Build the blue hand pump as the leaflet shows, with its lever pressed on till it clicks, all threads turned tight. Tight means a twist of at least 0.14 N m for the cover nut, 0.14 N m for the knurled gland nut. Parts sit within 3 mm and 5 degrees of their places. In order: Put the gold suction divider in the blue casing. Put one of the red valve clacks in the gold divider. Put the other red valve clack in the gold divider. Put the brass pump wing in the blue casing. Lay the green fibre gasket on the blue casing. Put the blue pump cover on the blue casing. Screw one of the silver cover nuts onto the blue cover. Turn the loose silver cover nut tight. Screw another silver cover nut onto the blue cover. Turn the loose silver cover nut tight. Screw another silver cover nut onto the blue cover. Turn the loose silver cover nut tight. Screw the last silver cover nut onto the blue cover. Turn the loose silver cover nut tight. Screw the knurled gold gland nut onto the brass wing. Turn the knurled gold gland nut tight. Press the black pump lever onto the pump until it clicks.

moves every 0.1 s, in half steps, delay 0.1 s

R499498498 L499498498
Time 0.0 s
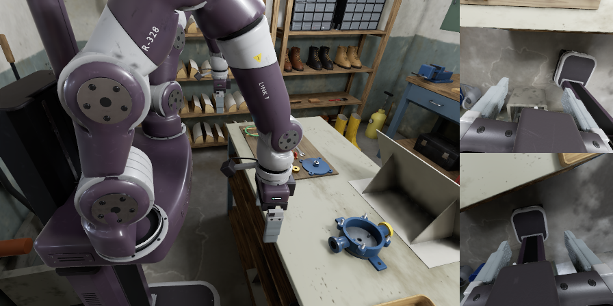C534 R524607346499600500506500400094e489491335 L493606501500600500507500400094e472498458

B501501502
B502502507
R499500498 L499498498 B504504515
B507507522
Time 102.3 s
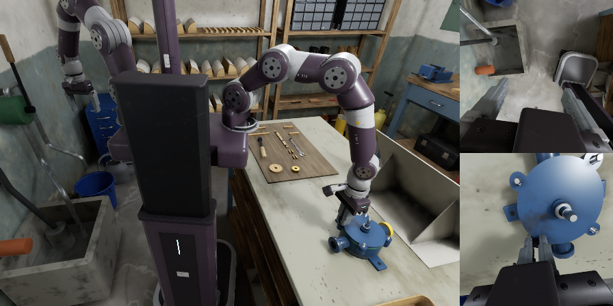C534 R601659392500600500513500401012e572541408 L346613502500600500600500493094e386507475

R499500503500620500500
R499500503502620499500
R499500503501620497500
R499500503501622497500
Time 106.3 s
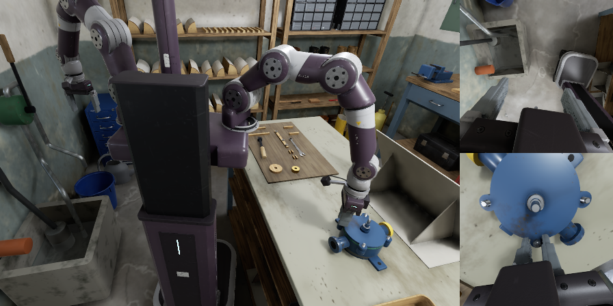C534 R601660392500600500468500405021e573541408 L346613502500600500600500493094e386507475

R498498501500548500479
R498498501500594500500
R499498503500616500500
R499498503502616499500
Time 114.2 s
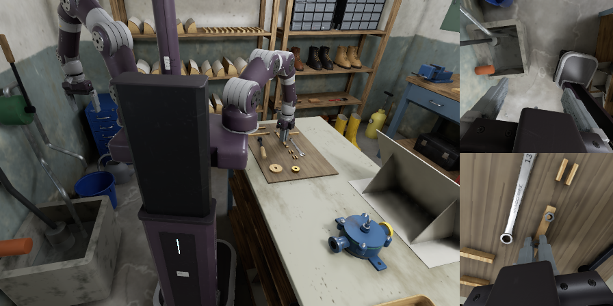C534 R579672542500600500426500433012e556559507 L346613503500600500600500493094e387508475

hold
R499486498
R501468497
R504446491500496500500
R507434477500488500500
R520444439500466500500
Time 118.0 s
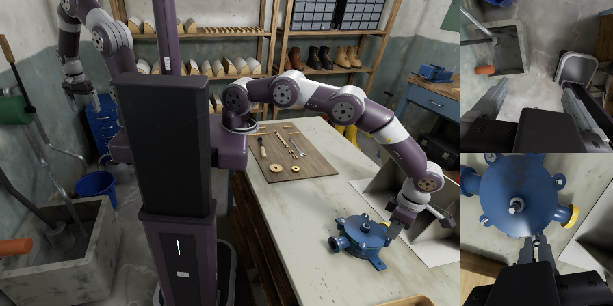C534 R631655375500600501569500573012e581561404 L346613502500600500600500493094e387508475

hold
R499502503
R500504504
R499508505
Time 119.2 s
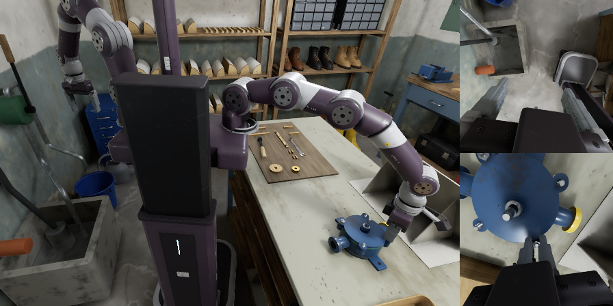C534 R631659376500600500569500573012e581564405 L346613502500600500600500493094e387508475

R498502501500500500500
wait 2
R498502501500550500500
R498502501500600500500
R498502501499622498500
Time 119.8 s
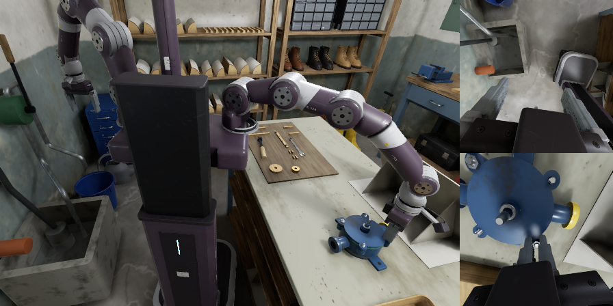C534 R631659376500600500577500563012e581564405 L346613502500600500600500493094e387508475

R498502501499624498500
R498504501502626499500
R498502501502626499500
R498502501501626497500
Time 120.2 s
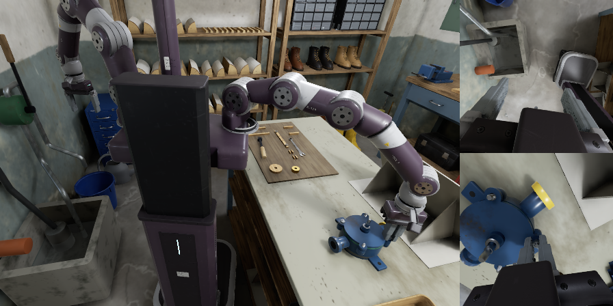C534 R632659376500600500598500480012e581564405 L346613502500600500600500493094e387508475

R498504501500624500500
R498504501500626500500
R498502501502626499500
R498504501501626497500
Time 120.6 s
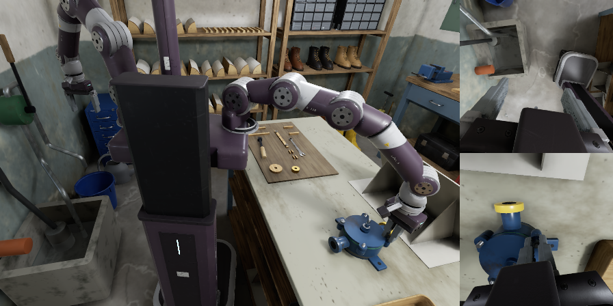C534 R632659376500600500535500406012e581564405 L346613502500600500600500493094e387508475

R498504501501626497500
R498504501502626499500
R498504501502626499500
R498502501500626500500
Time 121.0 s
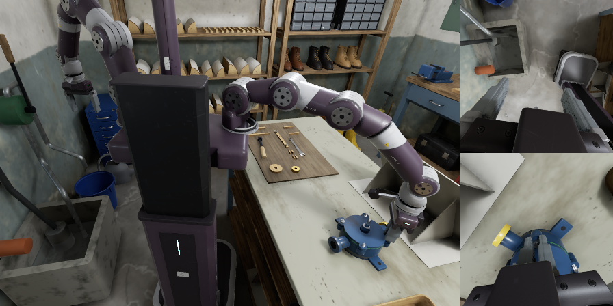C534 R632659376500600500448500414012e581564405 L346613502500600500600500493094e387508475

R498504501502624499500
R498504501501624497500
R498504501499626498500
R498502501500626500500
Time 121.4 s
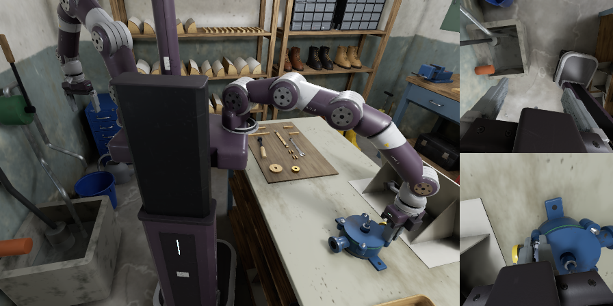C534 R632659376500600500401500487012e581564404 L346613502500600500600500493094e387508475

R498502501501626497500
R498504501501626497500
R498504501501626497500
R498502501499626498500
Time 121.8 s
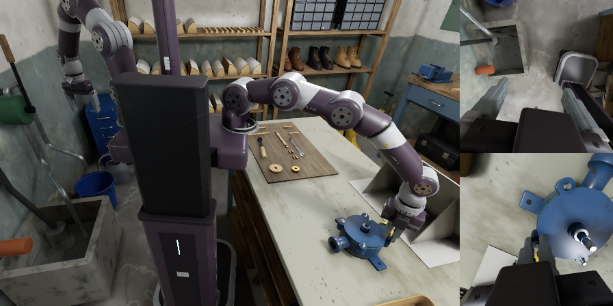C534 R631659376500600500421500561012e581564405 L346613502500600500600500493094e387508475

R498502501500626500500
R498502501502624499500
R498502501499618498500
R498502501499576498500
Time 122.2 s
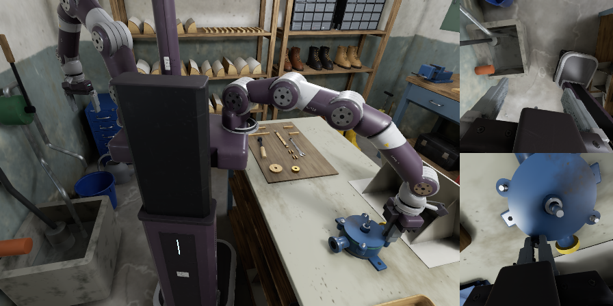C534 R631660376500600500509500600012e581564405 L346613502500600500600500493094e387508475

R498502501500530500500
hold
hold
R498502501500490500510
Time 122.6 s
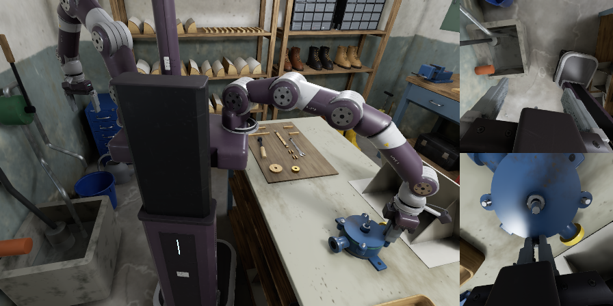C534 R631660376500600500531500595012e581564405 L346613502500600500600500493094e387508475

R498502501500478500509
R500502500500464500500
R500498500500448500500
R499498503500418500500
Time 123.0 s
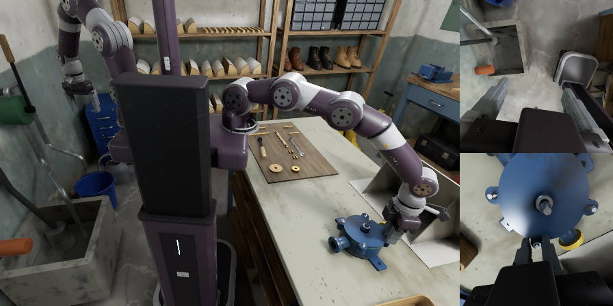C534 R632660376500600500513500599021e581565405 L346613502500600500600500493094e387508475

R499496503498392501500
R498496501498380501500
R498498501501376502500
R498498501501376502500
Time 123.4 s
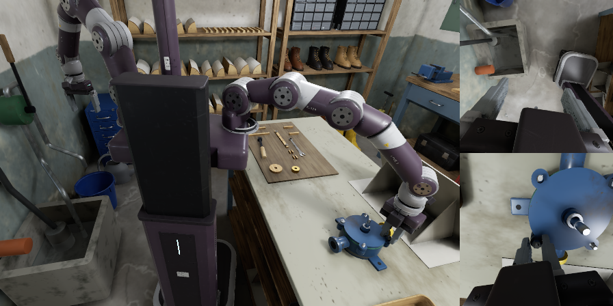C534 R631660376500600500440500580021e581564405 L346613502500600500600500493094e387508475

R500498500500376500500
R499496503500376500500
R499498503498376501500
R498498501498376501500
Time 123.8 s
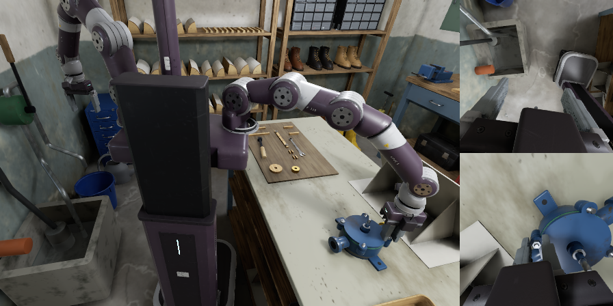C534 R632660376500600500400500503021e581564404 L346613502500600500600500493094e387508475

R498498501499376503500
R498496501501376502500
R499496503501374502500
R498498501500374500500
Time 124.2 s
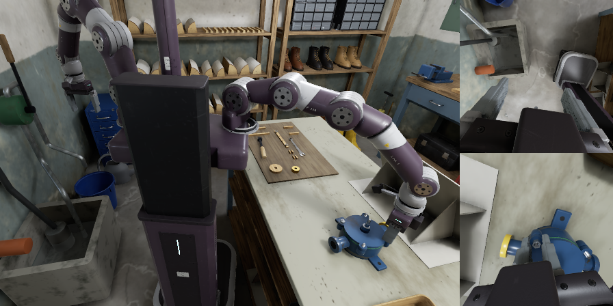C534 R631660376500600501436500423021e581564405 L346613502500600500600500493094e387508475

R498498501498376501500
R498498501498376501500
R499496503498376501500
R499498503500376500500
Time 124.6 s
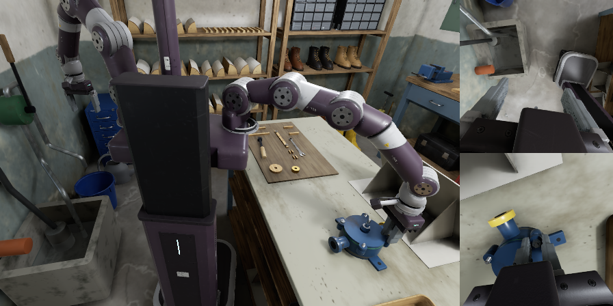C534 R631660376500600500521500402021e581564405 L346613502500600500600500493094e387508475

R498498501501376502500
R498498501499376503500
R500496500498376501500
R501496502500376500500
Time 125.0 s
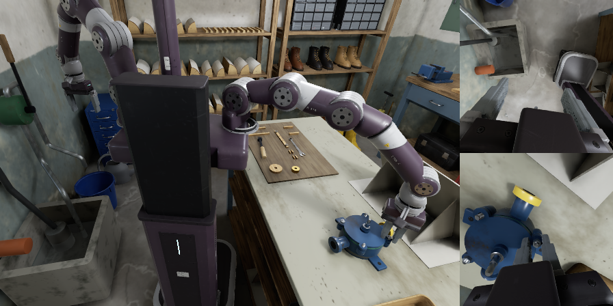C534 R631659376499600500589501455021e581564405 L346613502500600500600500493094e387508475

R498498501500384500500
R498498501500426500500
R498498501
R498498501499496498500
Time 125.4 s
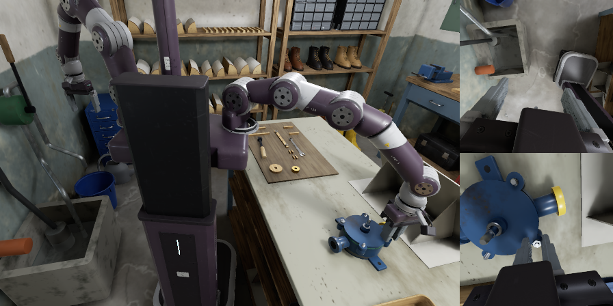C534 R631659376500600500598500518021e581564405 L346613502500600500600500493094e387508475

hold
R499498503500500500500
hold
hold
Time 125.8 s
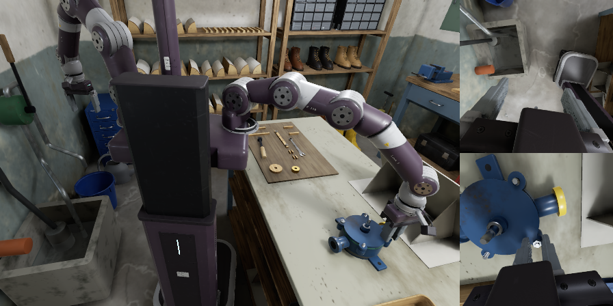C534 R631659376500600500598500520021e581564405 L346613502500600500600500493094e387508475

hold
hold
hold
R498498504
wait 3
R498496501500548500479
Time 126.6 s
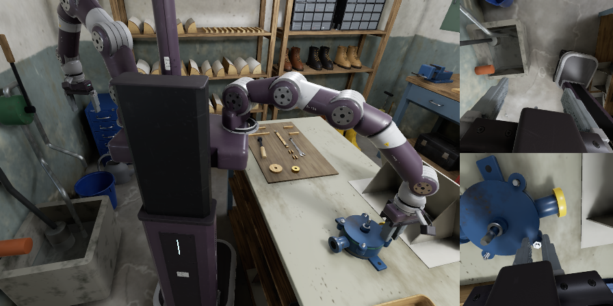C534 R631659376500600500598500520021e581564405 L346613502500600500600500493094e387508475

R498498501500596500500
R498498501500620500500
R497498502499622498500
R497498502499620498500
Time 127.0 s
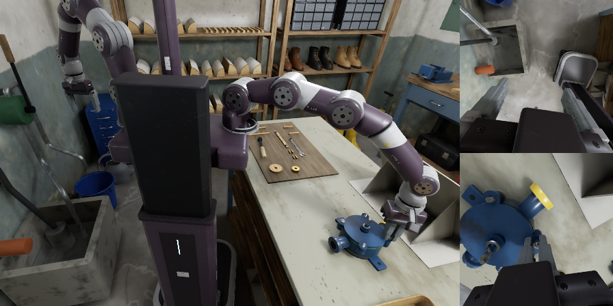C534 R632659376500600500594500466012e581564405 L346613502500600500600500493094e387508475

R497498502500620500500
R495498503502620499500
R495498503502622499500
R495498503502620499500
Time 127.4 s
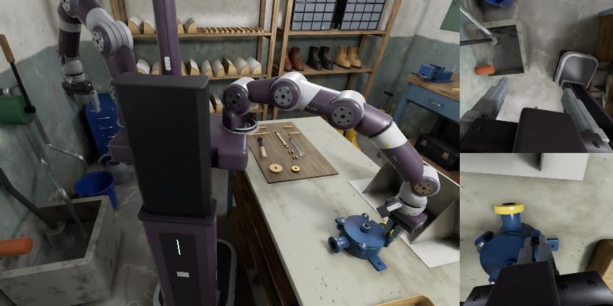C534 R632659376500600500534500406012e581564405 L346613502500600500600500493094e387508475

R493498504502620499500
R493498504502620499500
R494498506502622499500
R494498506502622499500
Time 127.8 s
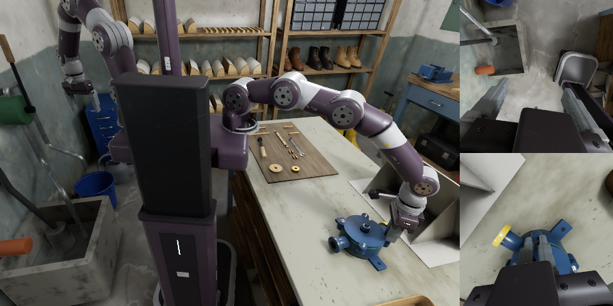C534 R632659376501600500450500413012e581563405 L346613502500600500600500493094e387508475

R494498506502620499500
R495498508502620499500
R495498508502620499500
R497498506502620499500
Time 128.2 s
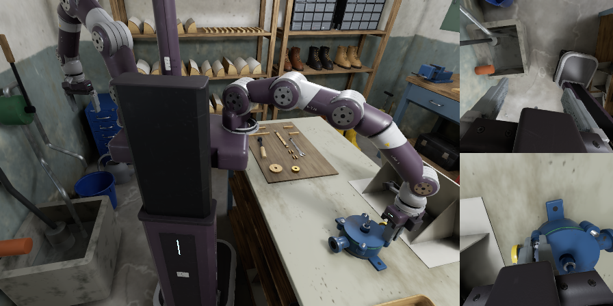C534 R632659375500600499402500483012e581564405 L346613502500600500600500493094e387508475

R497498506502620499500
R498498508501620497500
R500498507501622497500
R500498507501622497500
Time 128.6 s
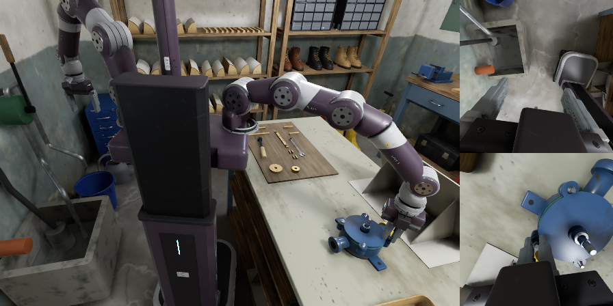C534 R631659376499600499423500564012e581564405 L346613502500600500600500493094e387508475

R500498507501620497500
R500498504501620497500
R500498504501612497500
R500498504501572497500
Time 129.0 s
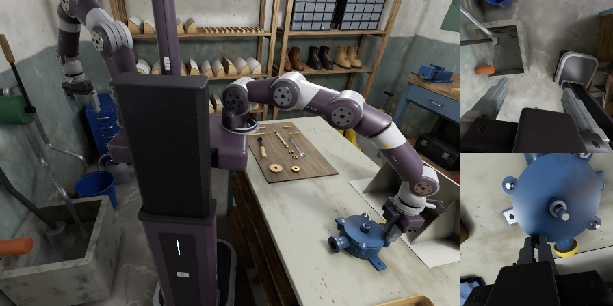C534 R631659376499600500500500600012e581564405 L346613502500600500600500493094e387508475

hold
hold
hold
R500498504500490500510
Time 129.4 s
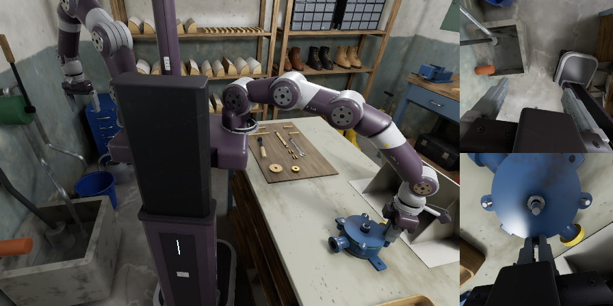C534 R631660376500600500531500595012e581564405 L346613502500600500600500493094e387508475

R500498504500478500509
R500498504500462500500
R498498501500448500500
R498498501500418500500
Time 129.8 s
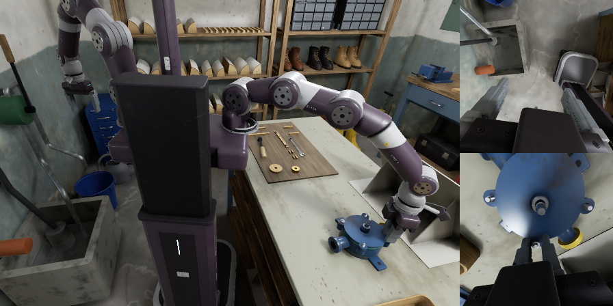C534 R631660376500600500517500598021e581564405 L346613502500600500600500493094e387508475

R500498500500392500500
R500498500500378500500
R498498501500376500500
R499498503501376502500
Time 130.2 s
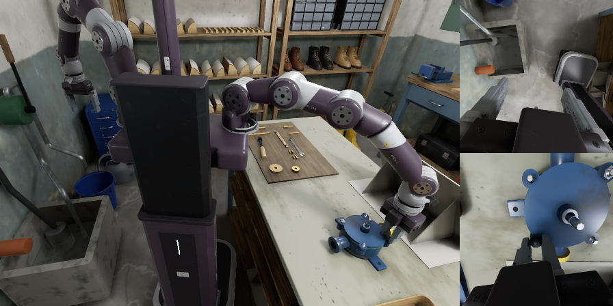C534 R631660376500600500459500591021e581564405 L346613502500600500600500493094e387508475

R499498503499376503500
R498498501498376501500
R498498501500374500500
R498498501501376502500
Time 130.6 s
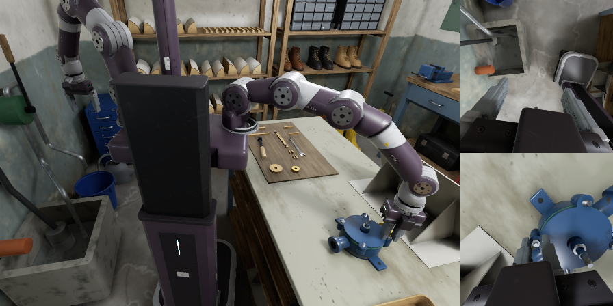C534 R631660376500600500401500514021e581564405 L346613502500600500600500493094e387508475

R498498501501376502500
R499498503498376501500
R499498503498376501500
R498498501500376500500
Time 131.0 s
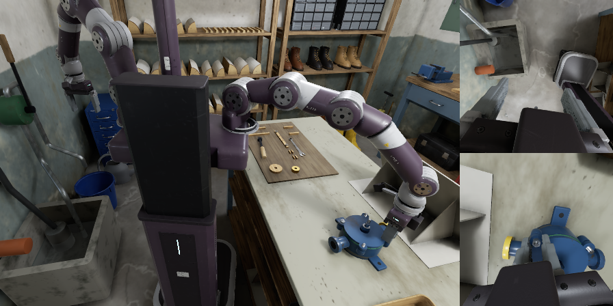C534 R631660376500600500428500431021e581564405 L346613502500600500600500493094e387508475

R498498501501376502500
R498498501498376501500
R499498503498376501500
R498498501498376501500
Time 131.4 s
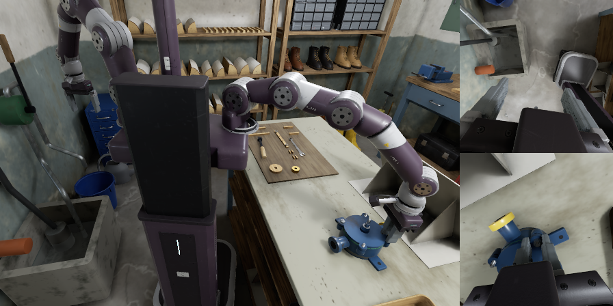C534 R631660376500600500509500400021e581564405 L346613502500600500600500493094e387508475

R498498501499376503500
R498498501501376502500
R501498502500374500500
R500498500500376500500
